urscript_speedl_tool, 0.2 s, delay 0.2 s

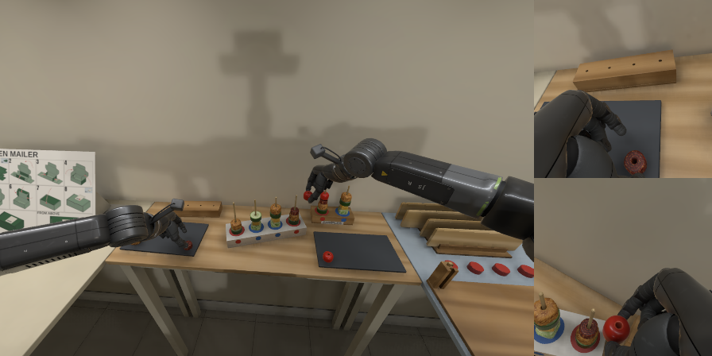R 132 383 503, -34 94 -2, -5 1 100, 13, tips 15 27 124, 15 65 125, 7 45 65, -10 42 58, -21 40 53. L -259 489 431, 32 94 13, 37 0 -93, 30, tips 15 -16 125, 15 -78 126, 6 -44 74, -10 -40 66, -22 -39 59. Base. Camera 547, 0 54 84, 100 0 0

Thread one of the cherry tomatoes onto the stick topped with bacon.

speedl(in_tool([0.001, 0.001, -0.006, 0.00, 0.00, 0.00]), a=5) # right
rq_move(255) # right
set_thumb([0.000, 0.000, 0.000]) # right
set_index([0.000, 0.000, 0.000]) # right
set_middle([0.000, 0.000, 0.000]) # right
set_ring([0.000, 0.000, 0.000]) # right
set_little([0.000, 0.000, 0.000]) # right
speedl(in_tool([0.002, 0.002, -0.001, 0.00, 0.00, 0.00]), a=5) # left
rq_move(175) # left
set_thumb([0.000, 0.000, 0.000]) # left
set_index([0.000, 0.000, 0.000]) # left
set_middle([0.000, 0.000, 0.000]) # left
set_ring([0.000, 0.000, 0.000]) # left
set_little([0.000, 0.000, 0.000]) # left
set_base([0.000, 0.000, 0.00])
